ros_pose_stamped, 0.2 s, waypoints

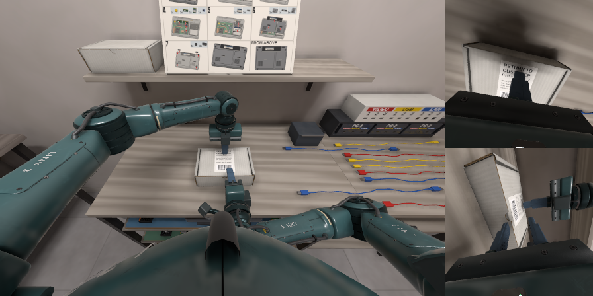R 395 -25 893, 96 8 -26, 25 3 97, 40. L 525 -9 889, 2 0 -100, 2 -100 0, 0. Base. Head 0 45. Camera 111 0 1317, 71 0 -71, 0 -100 0
right_pose: {position: {x: 0.3954, y: -0.0249, z: 0.8928}, orientation: {x: 0.533, y: 0.587, z: 0.446, w: 0.415}}
right_gripper: {position: 0.0403}
left_pose: {position: {x: 0.5246, y: -0.0095, z: 0.8890}, orientation: {x: 1.000, y: 0.012, z: 0.011, w: 0.001}}
left_gripper: {position: 0.0000}
base: {forward: 0.0000, left: 0.0000, turn_left: 0.000}
head: {pan: 0.001, tilt: 0.785}

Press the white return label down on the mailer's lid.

right_pose: {position: {x: 0.3924, y: -0.0692, z: 0.8957}, orientation: {x: 0.486, y: 0.618, z: 0.481, w: 0.387}}
right_gripper: {position: 0.0415}
left_pose: {position: {x: 0.5030, y: -0.0088, z: 0.8869}, orientation: {x: 1.000, y: 0.012, z: 0.011, w: 0.001}}
base: {forward: -0.0001, left: 0.0001, turn_left: 0.000}
head: {pan: 0.003, tilt: 0.784}
